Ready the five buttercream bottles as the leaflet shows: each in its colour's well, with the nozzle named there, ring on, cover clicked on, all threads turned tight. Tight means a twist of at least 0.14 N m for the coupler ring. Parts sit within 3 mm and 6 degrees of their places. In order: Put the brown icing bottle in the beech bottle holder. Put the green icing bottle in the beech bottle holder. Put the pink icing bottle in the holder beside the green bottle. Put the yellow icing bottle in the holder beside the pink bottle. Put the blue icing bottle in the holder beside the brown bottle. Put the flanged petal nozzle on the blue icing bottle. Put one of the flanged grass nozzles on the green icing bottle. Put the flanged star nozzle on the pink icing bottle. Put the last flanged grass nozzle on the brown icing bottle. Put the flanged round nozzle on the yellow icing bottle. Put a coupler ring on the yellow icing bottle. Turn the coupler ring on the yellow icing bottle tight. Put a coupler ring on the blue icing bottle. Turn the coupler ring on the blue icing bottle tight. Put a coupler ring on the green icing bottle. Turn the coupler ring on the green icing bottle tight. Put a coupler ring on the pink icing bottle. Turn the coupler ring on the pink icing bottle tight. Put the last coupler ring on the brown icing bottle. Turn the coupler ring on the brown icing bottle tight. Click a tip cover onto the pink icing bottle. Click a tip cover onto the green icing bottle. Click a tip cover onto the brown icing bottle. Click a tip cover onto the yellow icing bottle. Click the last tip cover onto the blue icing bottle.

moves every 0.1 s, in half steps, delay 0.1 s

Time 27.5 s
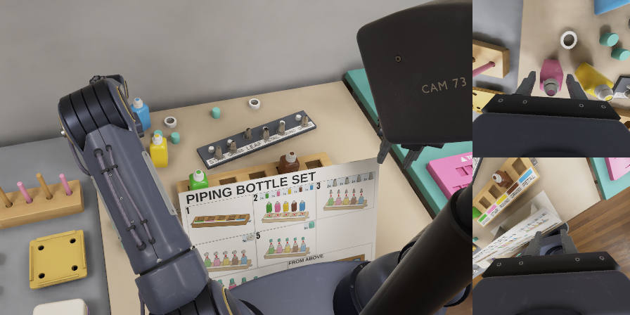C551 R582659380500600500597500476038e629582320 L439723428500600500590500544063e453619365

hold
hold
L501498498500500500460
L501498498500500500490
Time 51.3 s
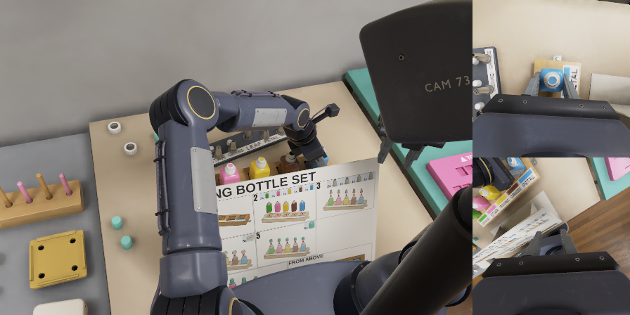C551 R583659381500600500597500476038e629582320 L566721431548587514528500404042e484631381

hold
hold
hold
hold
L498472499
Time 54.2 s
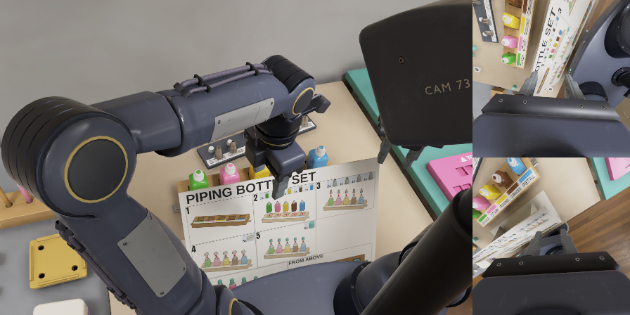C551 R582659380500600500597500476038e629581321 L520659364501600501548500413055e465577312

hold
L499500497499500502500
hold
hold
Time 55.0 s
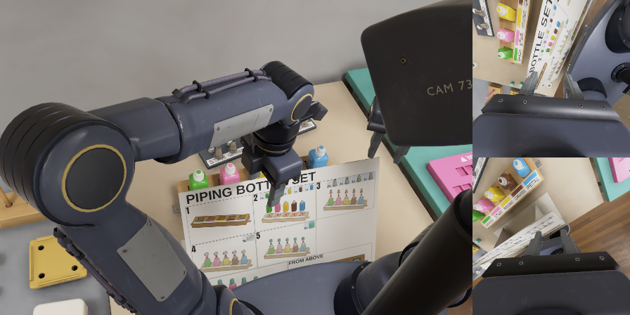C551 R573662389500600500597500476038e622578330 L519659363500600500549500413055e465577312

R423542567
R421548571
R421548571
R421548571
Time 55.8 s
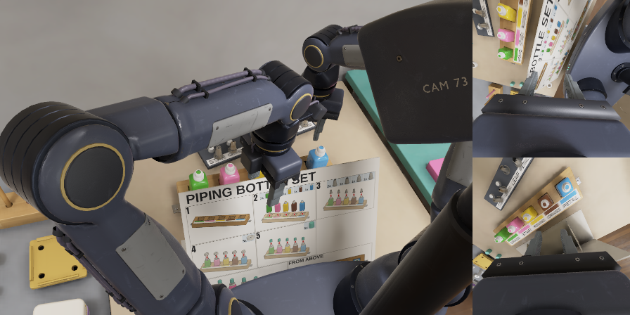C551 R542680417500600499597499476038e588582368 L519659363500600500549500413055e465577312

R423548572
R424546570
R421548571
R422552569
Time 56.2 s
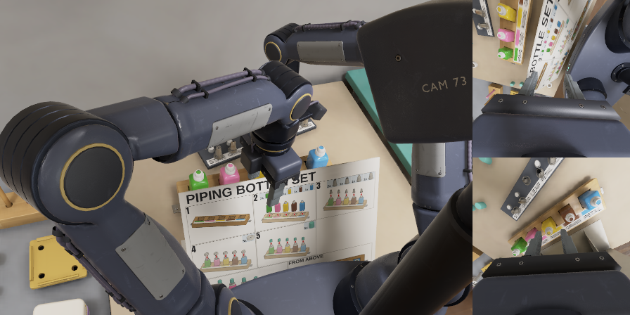C551 R526691432500600499597499476038e572593382 L519659363500600500549500413055e465577312

R433554561
R438560555
R450564546
R459568537
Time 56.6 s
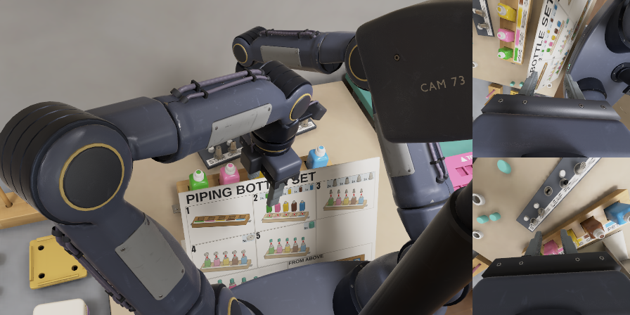C551 R512705444500600499597499476038e560609391 L519659363500600500549500413055e465577312

R471570528
R483570518 L501498498
R493562508
R499550502
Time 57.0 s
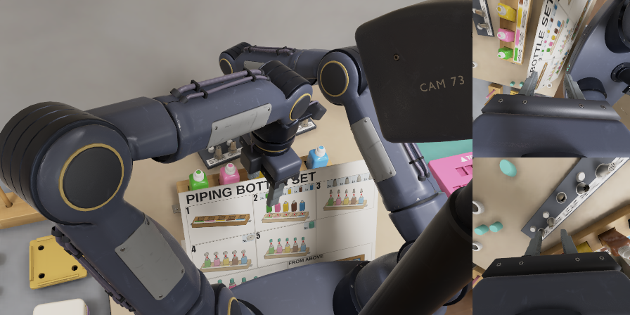C551 R509718447500600499597500476038e554621396 L519659363500600500549500413055e465577311

R500528500
hold
hold
hold
hold
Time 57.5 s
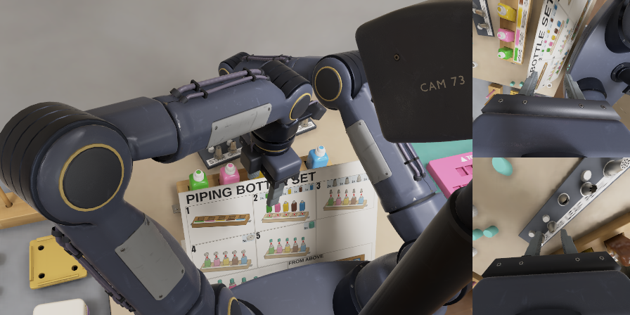C551 R509721448500600500597500476038e553623397 L519659363500600500549500413055e465577311

R504518497
R505538498500502500500
R505546498
R501536498
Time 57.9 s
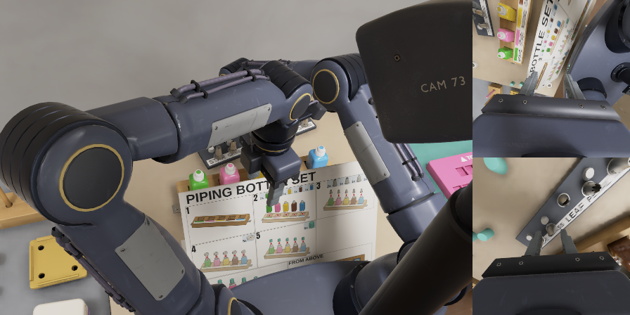C551 R509728448500600500597500476038e553627398 L519659363500600500549500413055e465577311

R502522496
hold
hold
R501498498500500500462
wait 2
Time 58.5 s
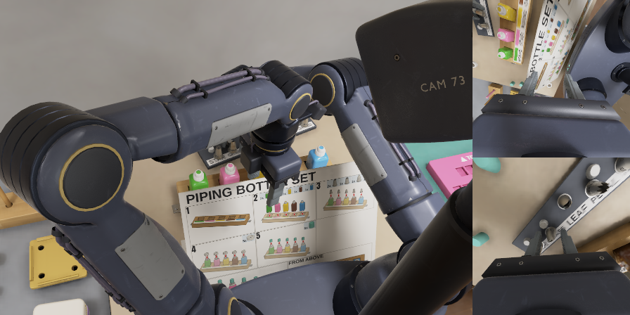C551 R509731447500600500597500476038e552628398 L519659363500600500549500413055e465577311

hold
hold
hold
hold
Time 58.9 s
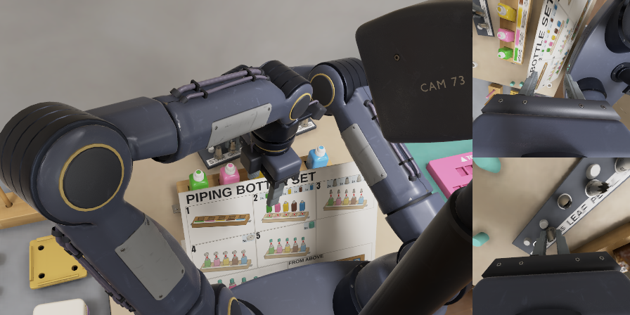C551 R509731447500600500597500476018e552628398 L519659363500600500549500413055e465577311

hold
R506476497502498501500
R518454492502494501500
R542440486500488500500
R566446479498482499500
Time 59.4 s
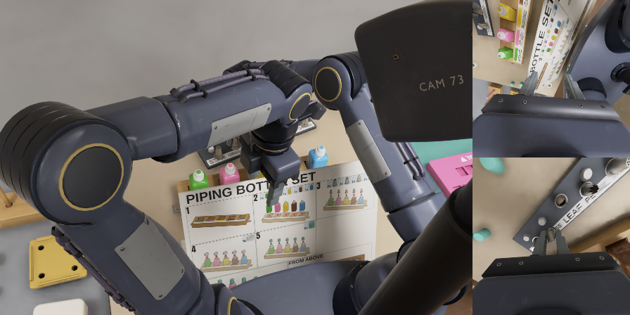C551 R515722446500600500598500481018e556621397 L519659363500600500549500413055e465577311

R582450474500478500500
R586452471500476500500
R590452471500476500500
R590456471498476499500
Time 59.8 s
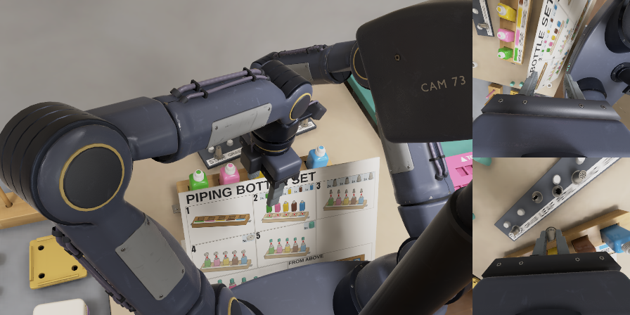C551 R530714441499600501600501496018e570606393 L519659363500600500549500413055e465577311

R593456471499476497500
R590456471500476500500
R589458471500476500500
R583464472498476499500
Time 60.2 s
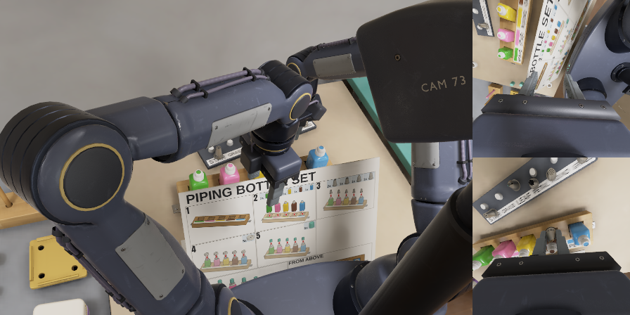C551 R551704435499600501599501516018e585596387 L519659363500600500549500413055e465577311

R577470476499478497500
R569476478500482500500
R549494481500488500500
R529510488500492500500
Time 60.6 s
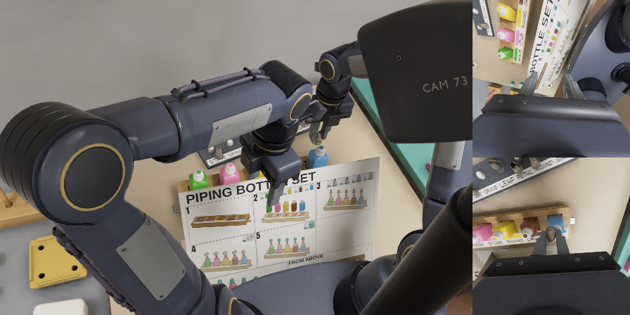C551 R563701431499600501596500527018e596591381 L519659363500600500549500413055e465577312

R512512495
hold
hold
hold
hold
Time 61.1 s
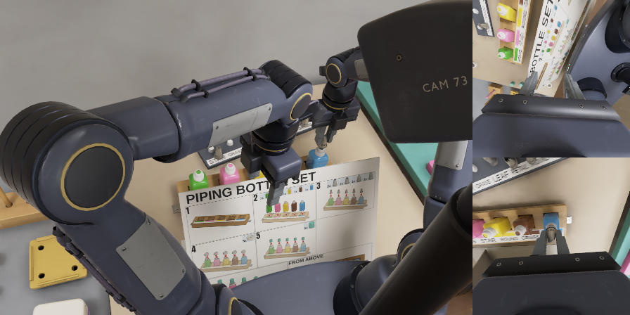C551 R564702431500600501596500528018e596591382 L519659363500600500549500413055e465577312

R499508497
R500518496498500499500
R500524496
R502520496
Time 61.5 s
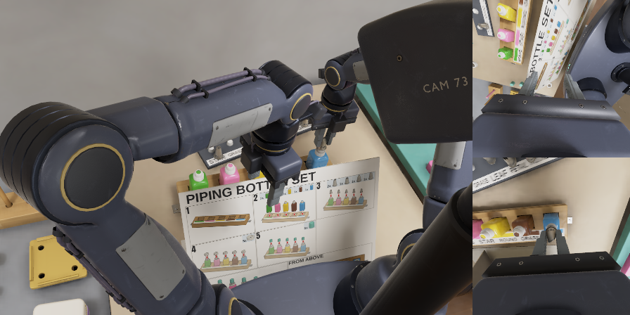C551 R564706430500600500596500528018e595593383 L519659363500600500549500413055e465577312

R501510498
hold
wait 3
R499500497500500500513
hold
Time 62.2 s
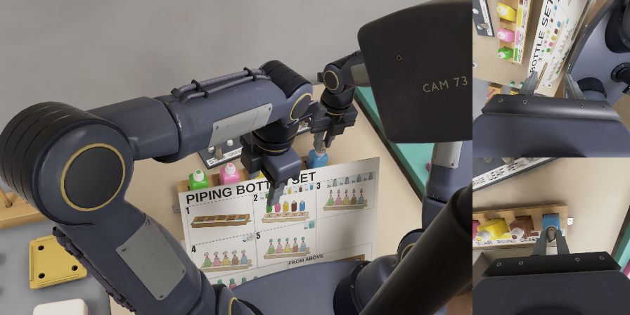C551 R564707430500600500596500528018e595593384 L519659363500600500549500413055e465577312

hold
hold
hold
R501498498
hold
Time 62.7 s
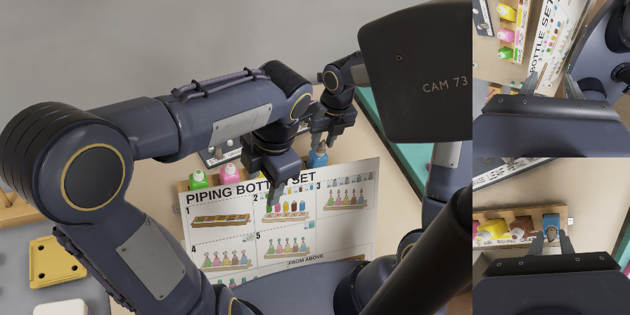C551 R564707430500600500596500528031e595593384 L519659363500600500549500413055e465577312

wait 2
R499472497501500498507 L494496520500490500483
R497446501501496498500 L488496543500480500500
R483434511502474501500 L485504567500472500500
R469442524500446500500 L480516580500466500500
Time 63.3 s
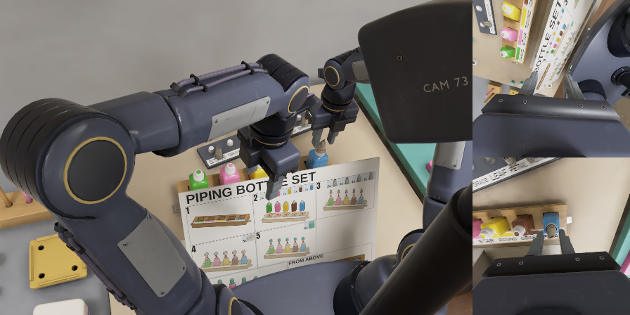C551 R564700431501600500595499531031e596590381 L518659369500600500556500417042e465578317

R457458534500426500500 L479524586500462500500e499520570
R451476535500420500500 L478528588502462501500e499524570
R457494529500432500500 L476530591502460501500
R471506521500452500500 L478530591503460499500
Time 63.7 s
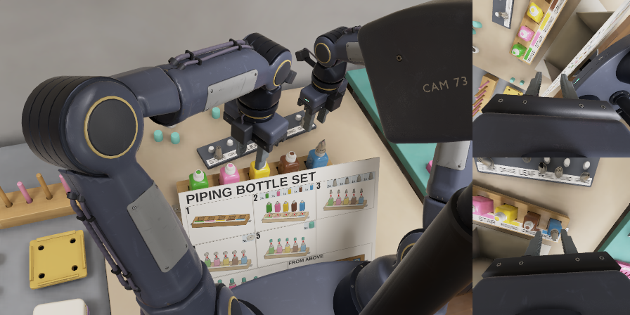C551 R555693438500600500568500574038e595594385 L513664387500600499576500435038e465583332

R486508509500476500500 L479530589503462499500
R495502502 L478530591502460501500
L478530588502462501500
L478530588502462501500
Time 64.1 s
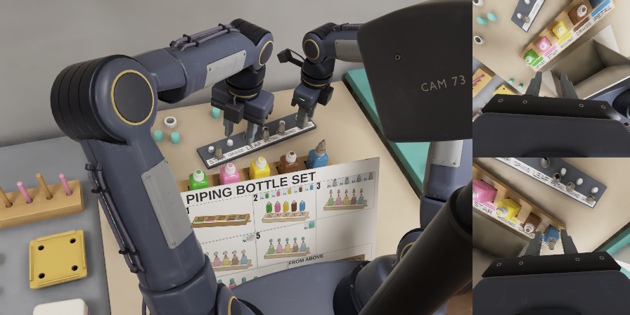C551 R552694440500600500555500583038e594596387 L508672409500600500593500462038e468589345

L478534591502460501500
L480536587502462501500
L480548583503464499500
L480558575503468499500
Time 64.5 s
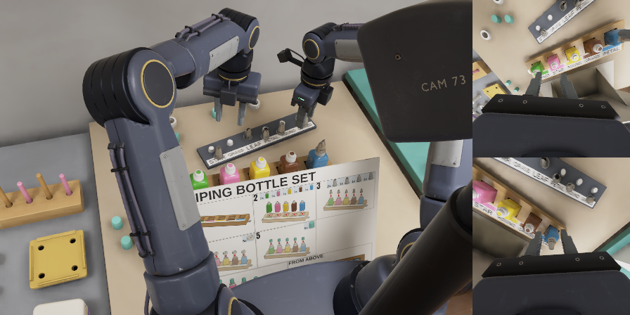C551 R552694440500600500556500583038e594596387 L504678425500600500599500486038e472598359

L483570561500472500500
L488572548500478500500
L492578536502484501500
L495578527503488499500
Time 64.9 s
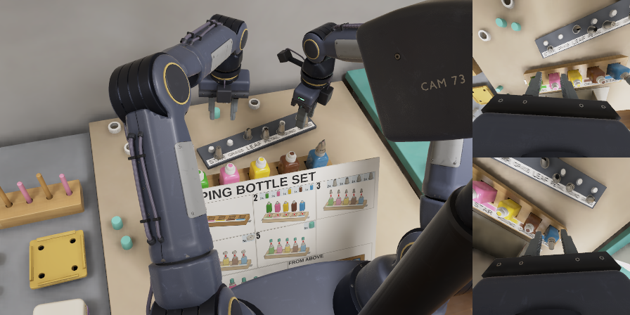C551 R552694440500600500556500583038e594596387 L500693438500600499600500505038e475610369

L495576518503492499500e498548529
L496576512e496550528
L498570508502496501500
L499566502
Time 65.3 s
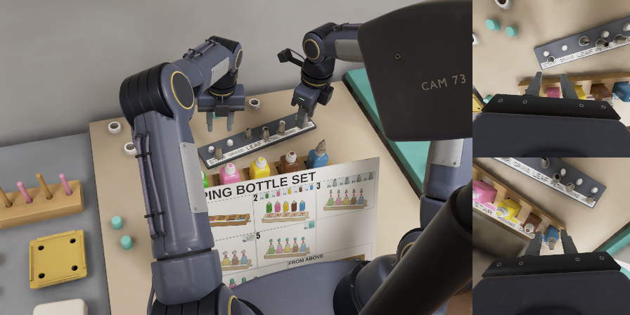C551 R552694440500600500556500583038e594596387 L499709442500600500600500510038e475619374

L500560500
L499548497
L499528497
hold
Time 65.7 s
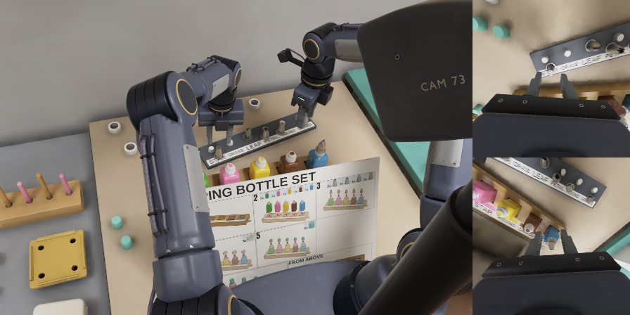C551 R552694440500600500556500583038e594596387 L499721442499600500599500511038e476625377

hold
hold
hold
L500518496499500497500
L498538495
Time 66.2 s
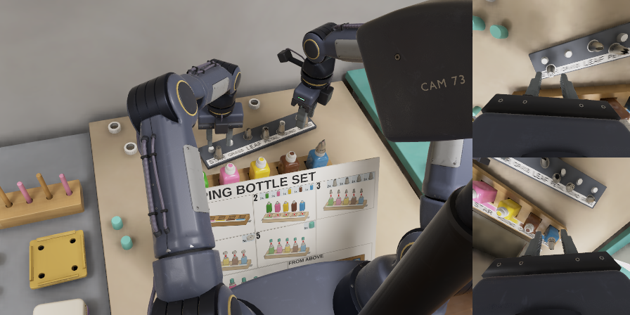C551 R552694440500600500556500583038e594596387 L499722442500600500599500511038e476625377

L498546495
L499536497
L501520498
hold
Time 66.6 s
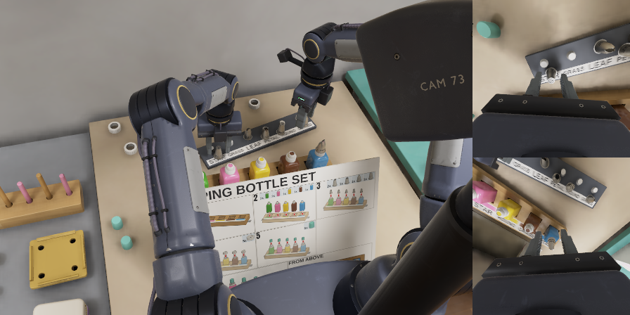C551 R552694440500600500556500583038e594596387 L499730442501600500599499511038e476630379

hold
L499498497500500500462
hold
hold
hold
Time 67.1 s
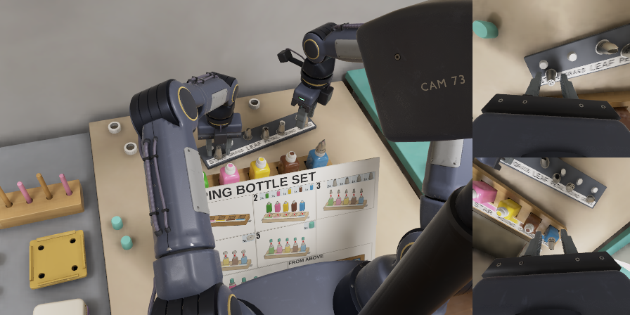C551 R552694440500600500556500583038e594596387 L499731442501600500599499511025e476630379

hold
hold
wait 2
L499470497
L497440494
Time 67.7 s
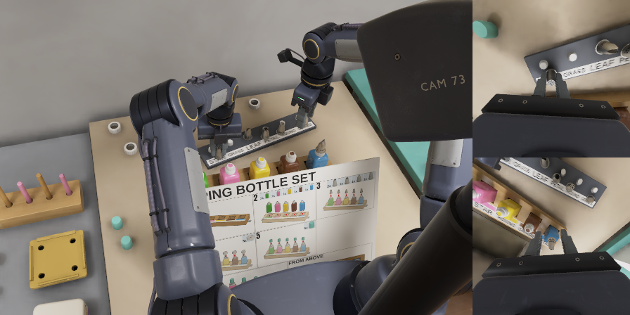C551 R552694440500600500556500583038e594596387 L499730441501600500599499511018e476629379

L494416481500498500500
L489414465500496500500
L480416444500492500500
L474428427500490500500
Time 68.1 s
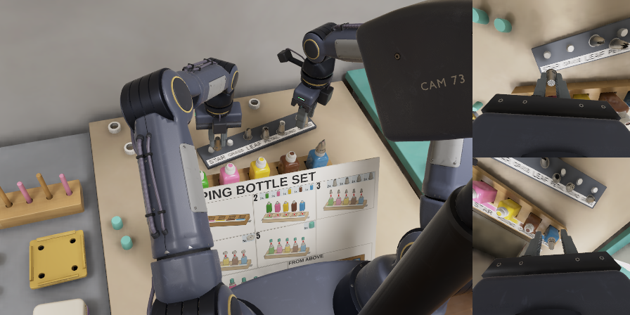C551 R552694440500600500556500583038e594596387 L497714437501600501599499513018e472614371

L470442413499486502500e462428436
L466452407497486501500e464434433
L466462407498486499500e470440434
L469474418498488499500e477452442
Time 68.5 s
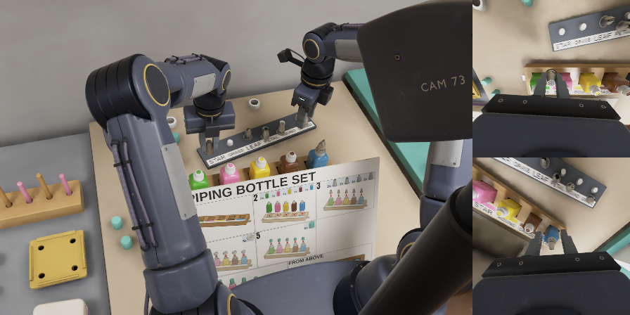C551 R552694440500600500556500583038e594596387 L490702417500600500597500523018e465599357

L479492438499490502500e484472462
L488510464
L495514484
L498506495
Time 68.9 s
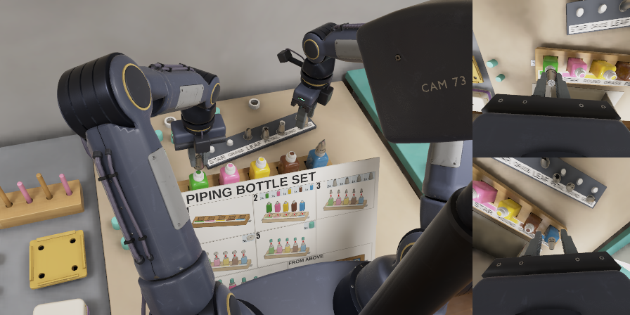C551 R552694440500600500556500583038e594596387 L487702409500600500596500527018e463595351

hold
hold
hold
L500508496501498498500
L501518494
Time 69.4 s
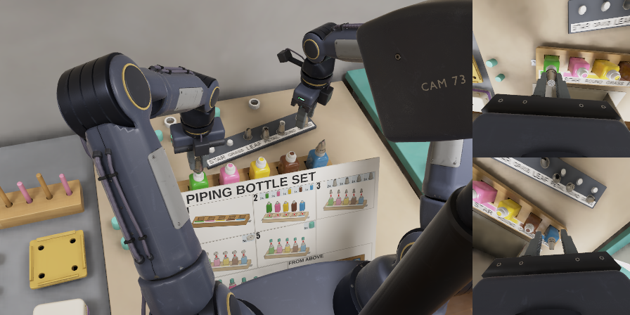C551 R552694440500600500556500583038e594596387 L487702408500600500596500527018e463596351

L501522494
L500518496
L500512496
L501504498
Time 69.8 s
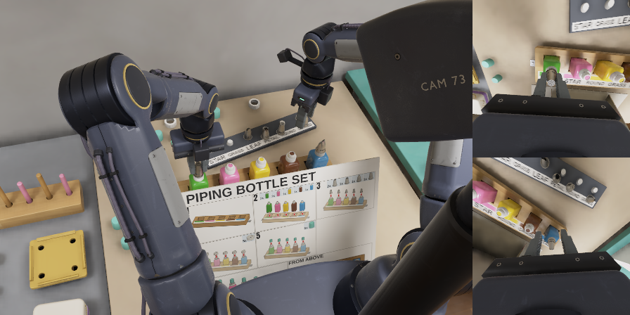C551 R552694440500600500556500583038e594596387 L487707408500600500596500528018e463597353

L501500498
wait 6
L501500498500500500513
hold
hold
